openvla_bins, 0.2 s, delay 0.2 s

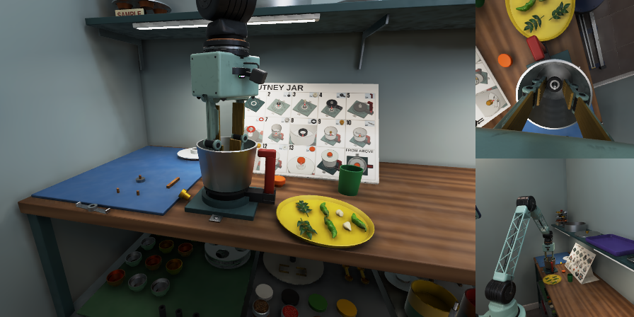R -24 28 534, -1 95 31, -66 22 -72, 46. Camera 266, 1 -95 -30

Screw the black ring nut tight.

128 128 128 128 73 110 67
